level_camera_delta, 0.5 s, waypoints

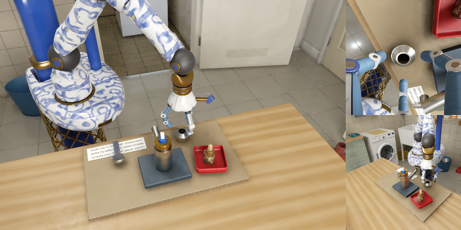R 24 706 740, 0 100 1, -55 1 -84, 68, tips 0 -42 147, 37 21 146, -36 21 146. Camera 781, -1 67 75, 100 1 0

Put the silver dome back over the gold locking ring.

R501545500500500500499t500500500i500500500m500501500
